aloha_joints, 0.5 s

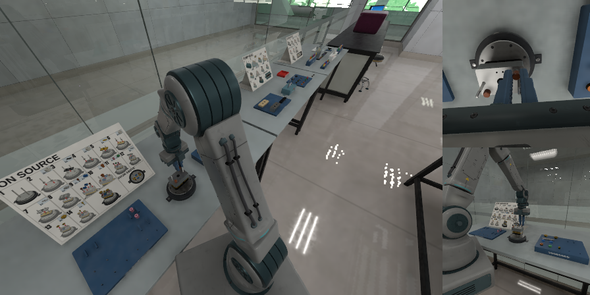R joints -22 22 -5 115 3 43 -15, 486 131 124, 1 0 -100, 50 -87 0, 11. Torso joints 534. Base. Camera -1 120 698, 65 -26 -71, -37 -93 0
[-0.379, 0.377, -0.096, 2.003, 0.046, 0.757, -0.268, 0.10, 0.534, 0.000, 0.000, 0.000]

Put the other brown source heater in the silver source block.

[-0.377, 0.398, -0.093, 2.011, 0.049, 0.727, -0.270, 0.06, 0.534, 0.000, 0.000, 0.000]
